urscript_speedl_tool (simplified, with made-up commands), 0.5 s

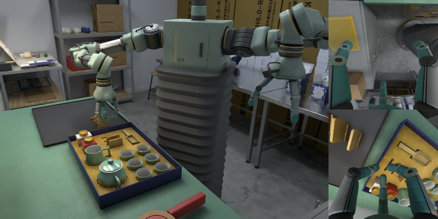R -249 456 1018, -1 100 0, 52 0 -85, 22, tips 0 -19 146, 16 9 146, -17 10 147. L 344 275 703, 0 100 0, -88 0 47, 142, tips 0 82 147, 71 -41 147, -71 -41 147. Base. Camera 1456, 0 38 93, 100 0 0

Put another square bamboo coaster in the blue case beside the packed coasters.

right: speedl(in_tool([0.021, -0.206, 0.019, -0.01, 0.00, 0.02]), a=5)
right: rq_move(216)
right: set_thumb([0.000, 0.000, 0.000])
right: set_index([0.000, 0.000, 0.000])
right: set_middle([0.000, 0.000, 0.000])
left: speedl(in_tool([0.000, 0.001, 0.000, 0.00, 0.00, 0.00]), a=5)
left: rq_move(0)
left: set_thumb([0.000, 0.000, 0.000])
left: set_index([0.000, 0.000, 0.000])
left: set_middle([0.000, 0.000, 0.000])
set_base([0.000, 0.000, 0.000])
